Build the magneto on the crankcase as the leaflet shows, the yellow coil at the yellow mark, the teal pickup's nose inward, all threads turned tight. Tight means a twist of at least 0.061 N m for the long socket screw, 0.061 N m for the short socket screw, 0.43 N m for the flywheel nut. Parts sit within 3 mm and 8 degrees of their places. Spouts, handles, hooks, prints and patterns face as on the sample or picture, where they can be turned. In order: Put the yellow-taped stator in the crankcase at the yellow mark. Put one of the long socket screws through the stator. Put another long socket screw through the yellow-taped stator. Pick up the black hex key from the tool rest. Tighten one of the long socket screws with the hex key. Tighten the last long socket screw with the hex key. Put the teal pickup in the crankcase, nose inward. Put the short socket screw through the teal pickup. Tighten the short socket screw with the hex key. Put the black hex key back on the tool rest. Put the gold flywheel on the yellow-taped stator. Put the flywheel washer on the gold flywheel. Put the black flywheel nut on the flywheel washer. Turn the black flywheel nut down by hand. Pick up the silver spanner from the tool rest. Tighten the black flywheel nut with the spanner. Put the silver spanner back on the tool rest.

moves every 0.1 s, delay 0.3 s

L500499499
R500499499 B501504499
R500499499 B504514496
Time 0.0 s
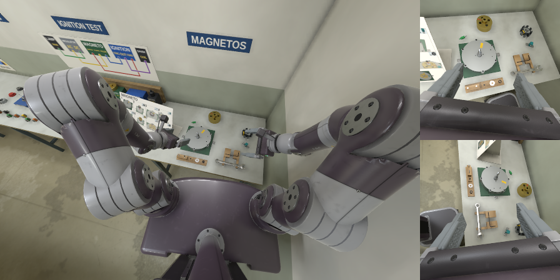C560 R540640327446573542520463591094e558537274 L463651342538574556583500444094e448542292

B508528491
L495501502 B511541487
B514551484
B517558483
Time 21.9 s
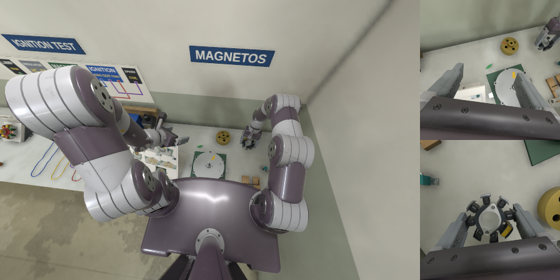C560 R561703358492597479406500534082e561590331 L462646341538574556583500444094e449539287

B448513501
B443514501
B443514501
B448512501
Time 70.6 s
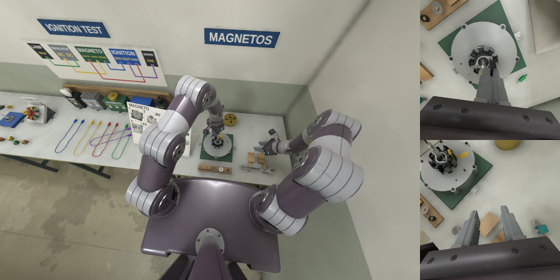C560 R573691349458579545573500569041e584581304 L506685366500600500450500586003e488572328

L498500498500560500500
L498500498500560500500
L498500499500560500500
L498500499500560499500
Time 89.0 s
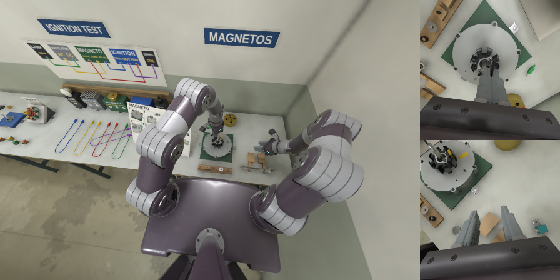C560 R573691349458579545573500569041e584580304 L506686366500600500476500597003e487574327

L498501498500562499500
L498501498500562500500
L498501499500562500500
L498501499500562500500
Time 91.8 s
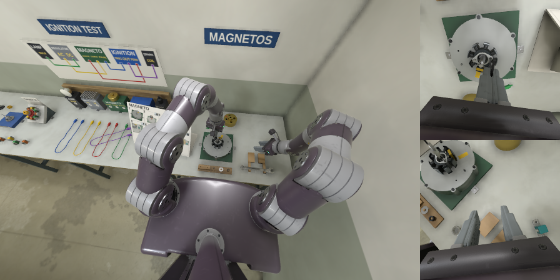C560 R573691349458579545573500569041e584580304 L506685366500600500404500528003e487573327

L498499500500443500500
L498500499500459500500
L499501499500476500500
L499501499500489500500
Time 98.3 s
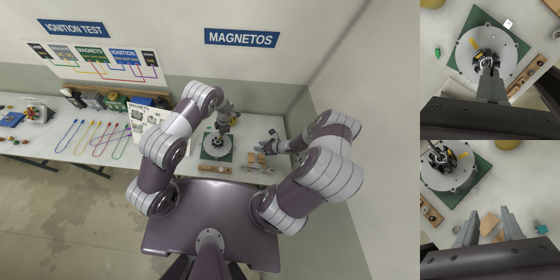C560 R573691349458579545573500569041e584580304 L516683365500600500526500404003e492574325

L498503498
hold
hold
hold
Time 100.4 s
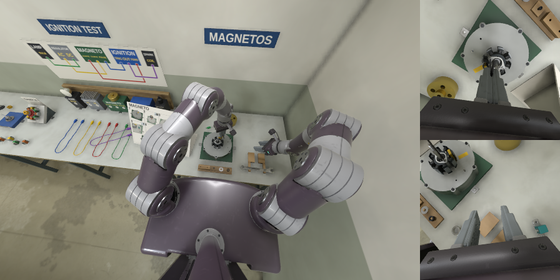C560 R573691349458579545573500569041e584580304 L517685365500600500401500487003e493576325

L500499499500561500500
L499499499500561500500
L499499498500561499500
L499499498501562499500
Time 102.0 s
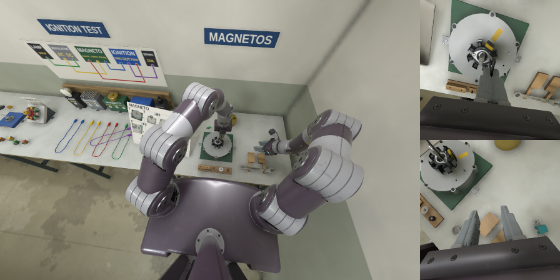C560 R573691349458579545573500569041e584580304 L516685364500600500599500487003e492575325

L499494499500484500500
L499497499500466500500
L500499499500451500500
L500499499500443500500
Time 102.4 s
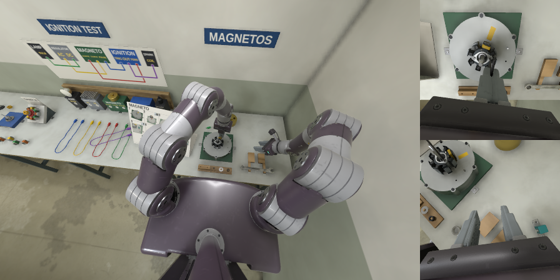C560 R573691349458579545573500569041e584580304 L516684364500600500598500478003e492575325

L500499499500440501500
L500499499500439501500
L500499500500439500500
L500499500500439500500
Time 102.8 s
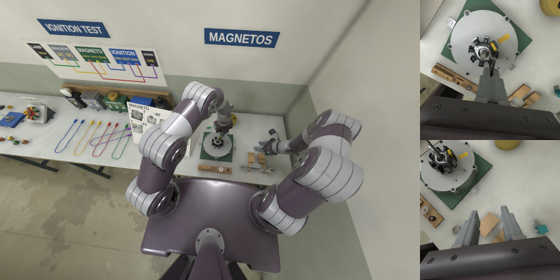C560 R573691349458579545573500569041e584580304 L517684364500600500585500552003e492574324

L499499500499438500500
L499499500499438500500
L499499500500438500500
L499499500500439500500
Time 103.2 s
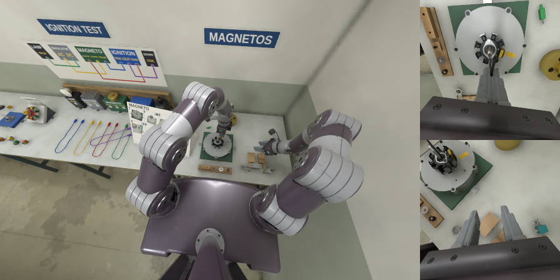C560 R573691349458579545573500569041e584580304 L517684364500600500514500599003e493575324

L499499500500439500500
L498499500500438500500
L498499500499438500500
L498499500499438500500
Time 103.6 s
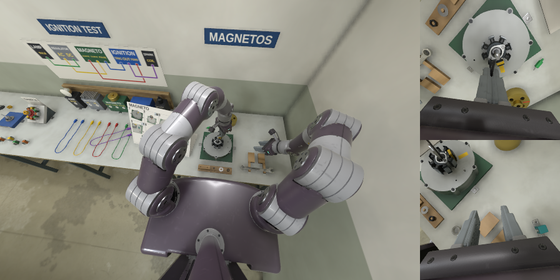C560 R573691349458579545573500569041e584580304 L517684365500600500440500580003e492575325

L498499499500439500500
L498500499500439500500
L498499499500438500500
L498499499500438500500
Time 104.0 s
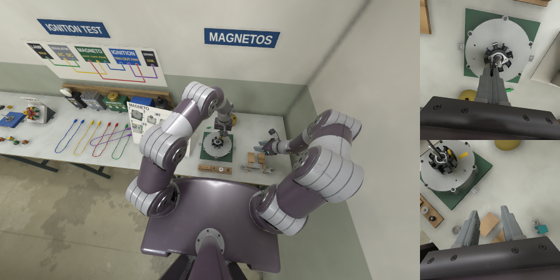C560 R573691349458579545573500569041e584580304 L517684365500600500400500493003e492575325

L498499499500438500500
L498499498500439500500
L498499498500439500500
L499499498500441500500
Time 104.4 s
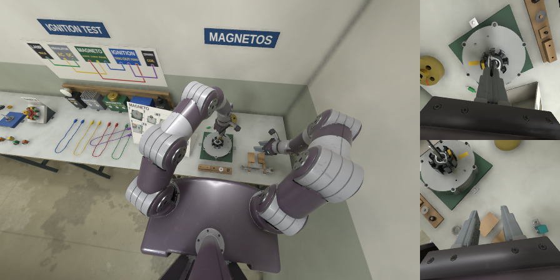C560 R573691349458579545573500569041e584580304 L516684365500600500443500418003e492575325

L499500499499456500500
L499501499500475500500
L499501499500489500500
L499502499
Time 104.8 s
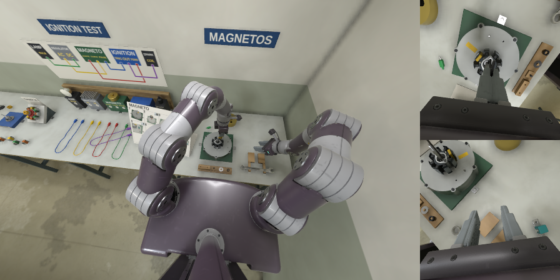C560 R573691349458579545573500569041e584580304 L516684364500600500518500402003e492574325

L499502499
L499502499
L499501499
hold
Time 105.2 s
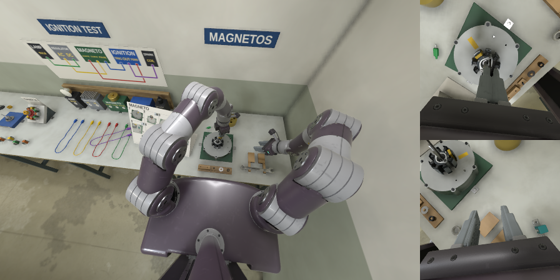C560 R573691349458579545573500569041e584580304 L516685364500600500528500404003e492575325

hold
L499499499500514500500
L499499500500531500500
L499499500500546500500
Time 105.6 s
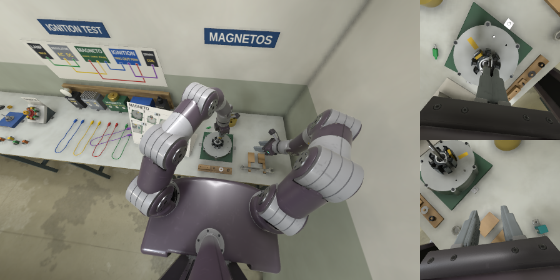C560 R573691349458579545573500569041e584580304 L516685364500600500527500404003e492576325

L499499500500555499500
L499499500501560499500
L500499500501562499500
L500499499501562500500
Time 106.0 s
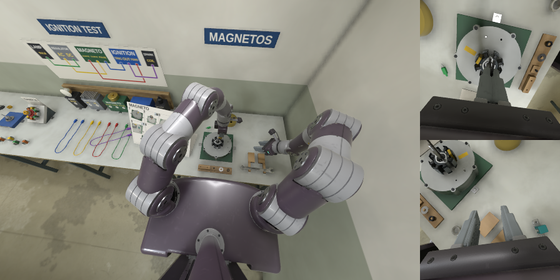C560 R573691349458579545573500569041e584580304 L516685365500600500479500402003e492576325

L500499499500561500500
L500499499500561500500
L500499499500562500500
L500499498500562499500
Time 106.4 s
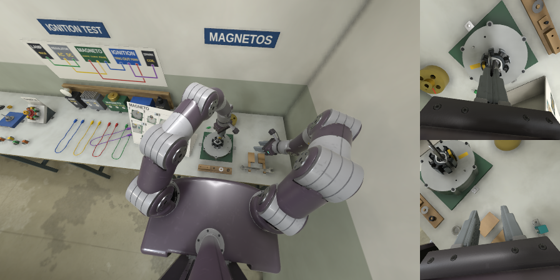C560 R573691349458579545573500569041e584580304 L516685365500600500407500464003e493576325

L500499498500562499500
L500499498500562500500
L500500498500561500500
L499500498500561500500
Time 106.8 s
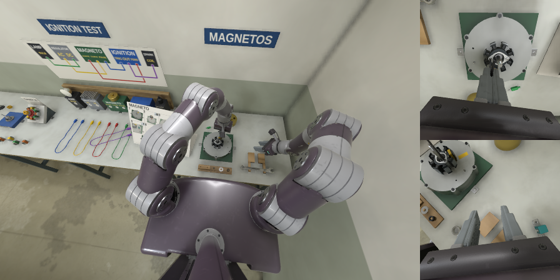C560 R573691349458579545573500569041e584580304 L517685365500600500414500550003e493576325

L499500498500562499500
L499499498500562499500
L498499498500561499500
L498499498501562499500
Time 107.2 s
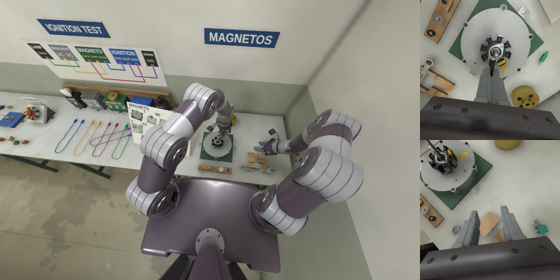C560 R573691349458579545573500569041e584580304 L517686364500600500474500596003e493576325

L498500498501562499500
L498500498501562500500
L498500499500561500500
L498500499500561500500
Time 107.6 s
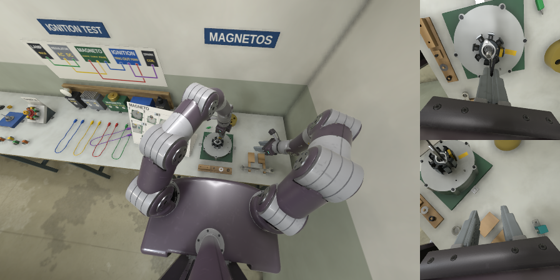C560 R573691349458579545573500569041e584580304 L517686364500600500567500574003e493576325

L498500499500559499500
L498500499500546499500
L498499499500530500500
L498496499500515500500
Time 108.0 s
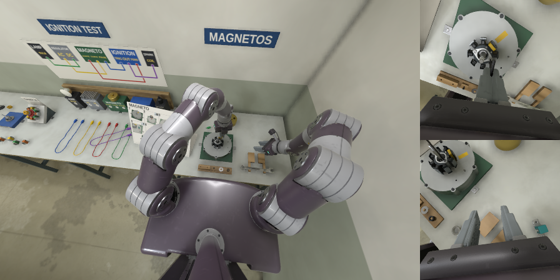C560 R573691349458579545573500569041e584581304 L516686364500600500600500496003e493576325

L499493499500502500500
L499494499500483500500
L500497499500466500500
L500499499500451500500
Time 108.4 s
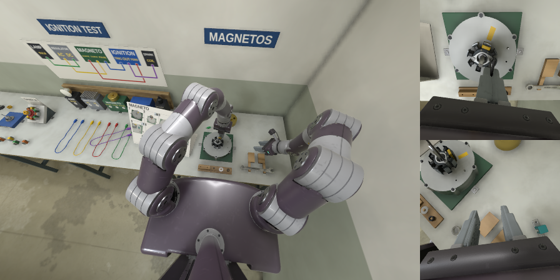C560 R572691349458579545573500569041e584580304 L516684364500600500595500470003e492575324

L500499499500443500500
L500499499500440501500
L500499499500439501500
L500499500500439500500
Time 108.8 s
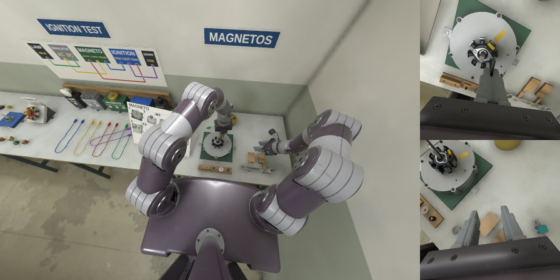C560 R573691349458579545573500569041e584580304 L517684364500600500595500533003e492575324

L500499500500439500500
L499499500499438500500
L499499500499438500500
L499499500500438500500
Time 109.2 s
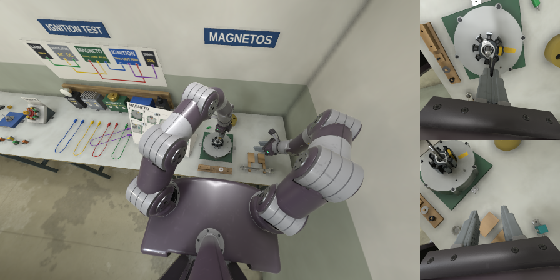C560 R573691349458579545573500569041e584580304 L517684364500600500535500594003e492575324

L499499500500439501500
L499499500500439500500
L499499500500438500500
L498499500500438500500
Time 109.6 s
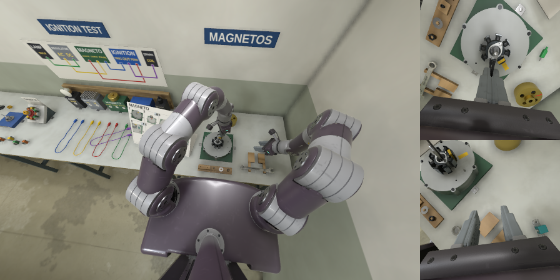C560 R573691349458579545573500569041e584580304 L517684365500600500449500586003e493575324

L498500499499439500500
L498500499499439500500
L497499499500438500500
L497498499500438500500
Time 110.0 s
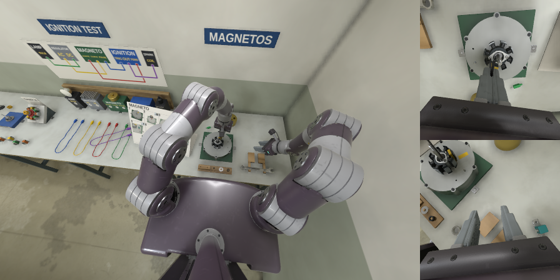C560 R573691349458579545573500569041e584580304 L517684365500600500403500526003e492575325

L498499499500438500500
L498499499500438500500
L498499499500439500500
L498499498500439500500
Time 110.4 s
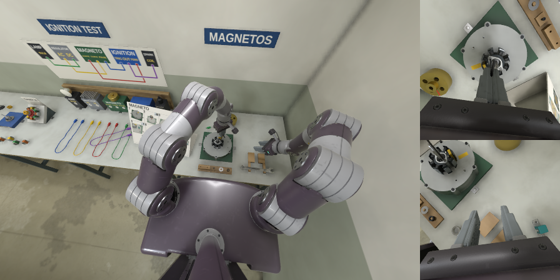C560 R573691349458579545573500569041e584580304 L516684365500600500426500433003e492575325

L499499498500441501500
L499500498500456500500
L499501499500475500500
L499502499500489500500
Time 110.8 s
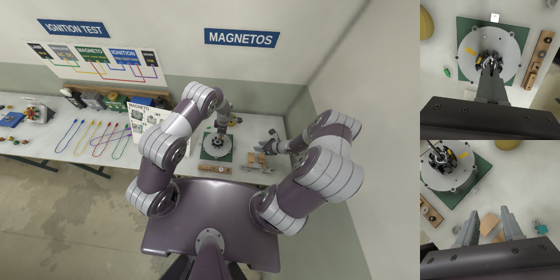C560 R573691349458579545573500569041e584580304 L516684364500600500504500400003e492575325

hold
L499502499
L499502499
hold
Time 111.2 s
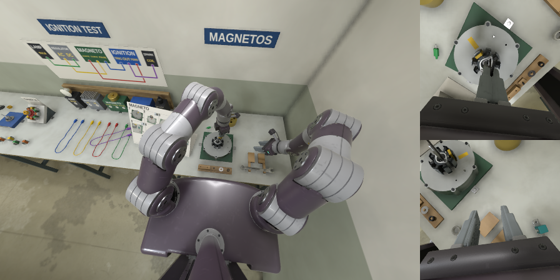C560 R573691349458579545573500569041e584580304 L516685364500600500528500404003e492575325

L499500499
hold
hold
L499499499500514500500
L499499500500531500500
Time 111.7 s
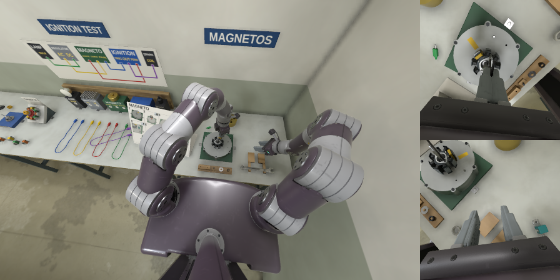C560 R573691349458579545573500569041e584580304 L516686364500600500527500404003e492576325

L499499500500546499500
L499499500500555499500
L500499500500560500500
L500499500501562500500
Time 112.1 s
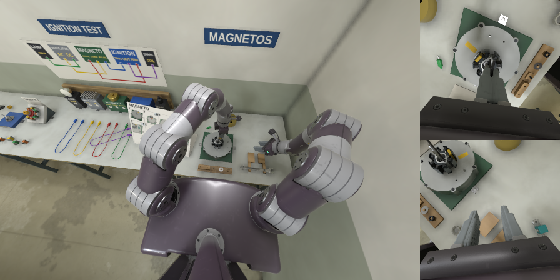C560 R573691349458579545573500569041e584580304 L516686365499600500499500400003e492576325

L500499500500562499500
L500499500500561499500
L500499499500561499500
L500499499501562499500
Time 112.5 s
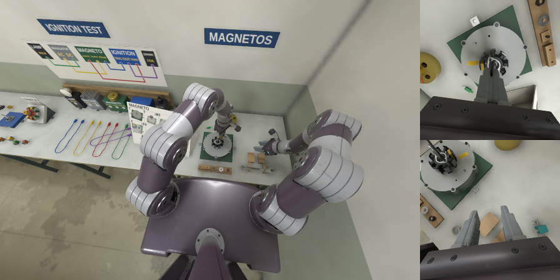C560 R573691349458579545573500569041e584580304 L516686365500600500423500436003e492576325

L500499498501562500500
L500499498501561500500
L500500498500561500500
L500500499500562499500
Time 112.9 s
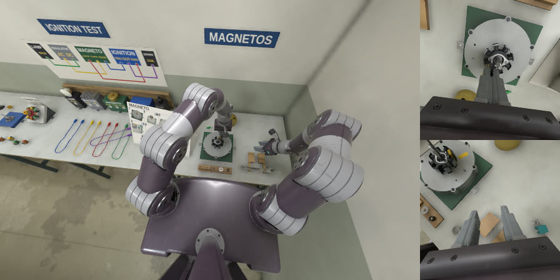C560 R573691349458579545573500569041e584580304 L517686365500600500405500530003e493576325

L499500498500562499500
L499500498500562499500
L499500498500562500500
L499500498501562500500
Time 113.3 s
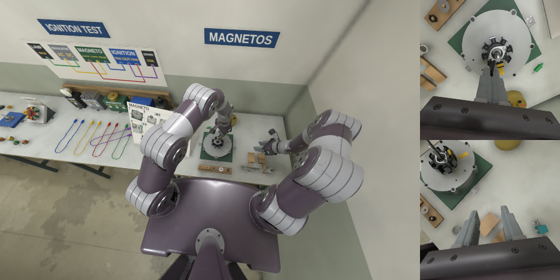C560 R573691349458579545573500569041e584581304 L517686365500600500463500593003e493576325

L498500498501561499500
L498500498500561499500
L498500499500562500500
L498500499500562500500
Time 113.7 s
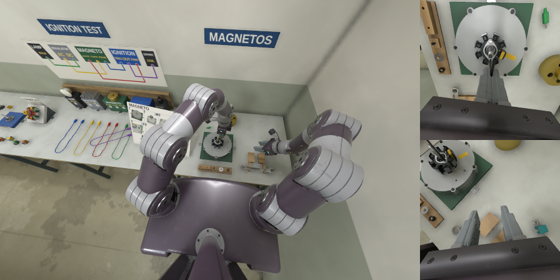C560 R573691349458579545573500569041e584581304 L517686364500600500549500587003e493576325

L498500499501562499500
L498500499501559499500
L498500499500545499500
L498499499500529500500
